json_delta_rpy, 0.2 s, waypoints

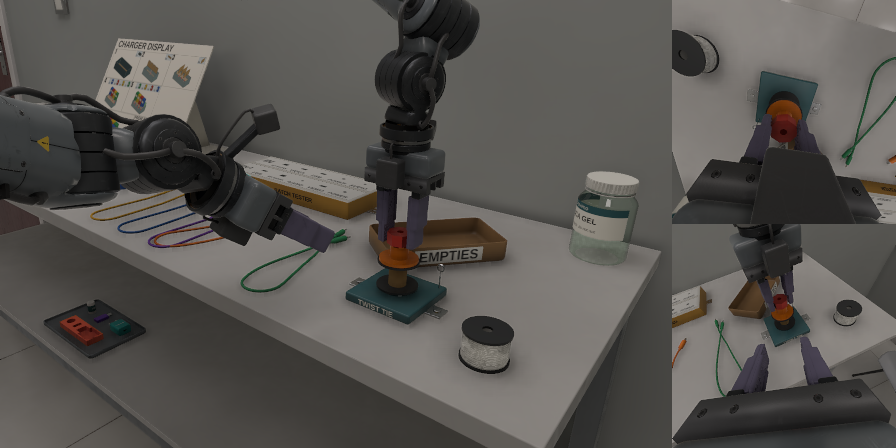R 304 -41 1088, 64 52 -56, 63 -78 0, 46. L 420 53 1049, 0 0 -100, -84 54 0, 35. Base. Camera 382 -642 1337, -7 93 -37, 100 8 2

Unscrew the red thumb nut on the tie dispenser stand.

{"right": {"position": {"x": 0.3, "y": 0.2, "z": 0.3}, "rotation": {"roll": 0.1, "pitch": 0.0, "yaw": 0.1}}, "left": {"position": {"x": 0.0, "y": -0.3, "z": 0.6}, "rotation": {"roll": 0.0, "pitch": 0.0, "yaw": 51.0}, "grip": 0.00}, "base": {"forward": -0.3, "left": 0.0, "turn_left": 0.0}}
